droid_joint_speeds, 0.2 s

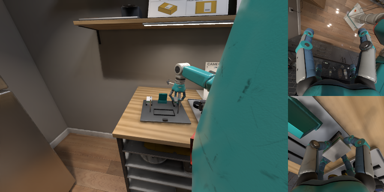R joints 0 41 31 73 35 -95 116, 272 -677 47, 0 0 -100, -87 -50 0, 31, tips 0 -22 122, 33 0 122, 0 23 122, -33 0 122. L joints 157 90 -122 91 -52 115 -63, 324 424 627, 0 0 -100, 0 -100 0, 126, tips 0 73 123, 73 0 123, 0 -73 123, -73 0 123. Torso joints 665. Base. Head -55 28. Camera 128 -75 387, 51 -72 -47, -82 -57 0

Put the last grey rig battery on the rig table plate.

[0.00, -0.01, -0.01, -0.02, -0.01, 0.02, -0.01, 0.87, 0.000, 0.000, 0.000, 0.000, 0.000, 0.000, 0.000, 0.000, 0.000, 0.000, 0.000, 0.000, 0.00, 0.00, 0.00, 0.00, 0.00, 0.00, 0.00, 0.00, 0.000, 0.000, 0.000, 0.000, 0.000, 0.000, 0.000, 0.000, 0.000, 0.000, 0.000, 0.000, 0.000, 0.000, 0.000, 0.00, 0.00, 0.00]
